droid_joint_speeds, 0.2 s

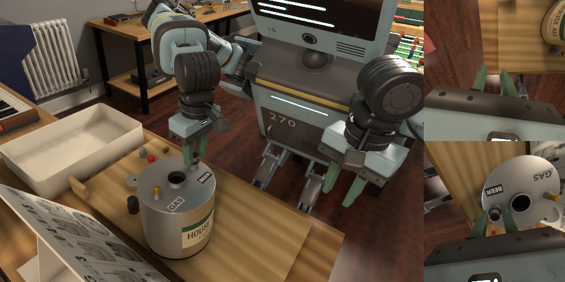R joints 160 24 -115 92 -56 83 153, 513 -117 1026, 0 -1 -100, 100 -8 0, 32. L joints 151 39 -92 100 -65 102 -132, 476 184 1076, 0 0 -100, -27 -96 0, 30. Torso joints 340. Base. Camera 889 169 1432, -67 -43 -61, -57 82 5

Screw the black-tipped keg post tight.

[-0.29, 0.11, 0.44, 0.03, -0.30, 0.26, -2.03, 0.71, 0.01, 0.02, 0.00, 0.02, 0.00, 0.00, 0.00, 0.73, 0.000, 0.000, 0.000, 0.00]
